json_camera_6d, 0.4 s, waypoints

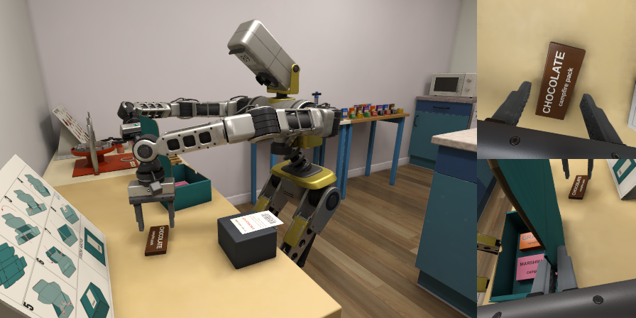R -341 -33 1017, 50 76 -42, -80 21 -57, 5. L -218 173 737, 2 96 28, -98 8 -17, 67. Base. Camera 432, -2 -96 -29
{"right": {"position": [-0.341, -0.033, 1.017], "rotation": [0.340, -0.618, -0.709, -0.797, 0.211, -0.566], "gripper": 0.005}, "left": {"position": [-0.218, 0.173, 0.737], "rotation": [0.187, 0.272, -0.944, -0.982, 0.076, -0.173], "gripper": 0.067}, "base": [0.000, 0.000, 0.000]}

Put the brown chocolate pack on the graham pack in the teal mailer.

{"right": {"position": [-0.341, -0.031, 1.017], "rotation": [0.341, -0.616, -0.710, -0.797, 0.211, -0.566], "gripper": 0.000}, "left": {"position": [-0.217, 0.211, 0.750], "rotation": [0.187, 0.272, -0.944, -0.982, 0.076, -0.173], "gripper": 0.061}, "base": [0.000, 0.000, 0.000]}
